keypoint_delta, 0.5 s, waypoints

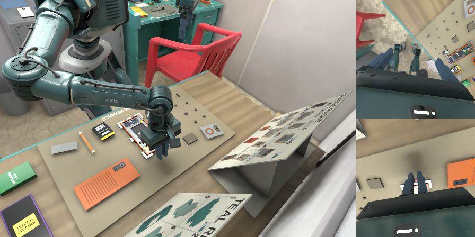R 18 566 381, 9 99 -10, -76 1 -65, 10. L 70 341 794, 0 100 0, -25 0 -97, 110. Base. Camera 614, 9 72 69, 99 -12 0

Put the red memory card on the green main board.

R442512564513496479520495485 L500500500500500500500500500 B500500500
